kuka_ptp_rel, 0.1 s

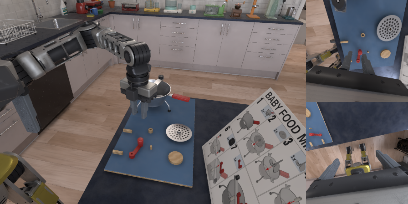R joints 140 28 -99 99 -44 98 -109, 331 -81 1222, 0 0 -100, 0 -100 0, 110. L joints 116 56 -109 101 104 -91 -68, 440 278 1041, 0 1 -100, 93 -36 0, 29. Torso joints 413. Base. Camera 574 -219 1438, -14 81 -57, 98 18 2

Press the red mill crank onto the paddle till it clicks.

R: PTP_REL {A1 0.02, A2 -0.06, A3 0.01, A4 -0.12, A5 0.03, A6 0.07, A7 -0.03}
L: PTP_REL {A1 -0.72, A2 -2.60, A3 -0.76, A4 0.95, A5 0.11, A6 2.42, A7 3.77}
